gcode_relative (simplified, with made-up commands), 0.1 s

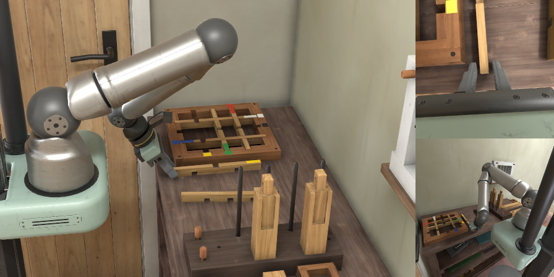R 311 226 21, 55 1 -83, 2 -100 0, 26. Base. Camera 157 -1336 1041, 14 85 -51, 99 -15 1

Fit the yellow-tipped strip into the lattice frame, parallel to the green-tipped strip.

G91 G1 X3.5 Y-0.3 Z1.0
